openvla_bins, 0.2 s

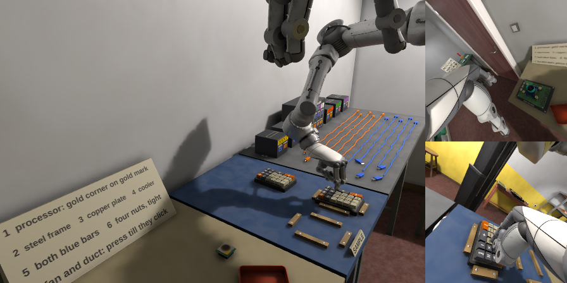R 388 143 945, 18 97 19, 60 5 -80, 0, tips 22 47 87, 19 51 134, 7 47 81, -11 43 71. L 115 -91 278, 4 93 36, 95 -15 28, 104, tips 9 10 133, 25 -112 135, 6 -113 135, -11 -113 131. Base. Camera 542, -4 -93 -36

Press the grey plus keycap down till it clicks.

141 126 133 128 128 128 0 128 128 128 128 128 128 128 128 128 128 128 128 128 128 128 128 128 128 255 128 128 128 128 128 128 128 128 128 128 128 128 128 128 128
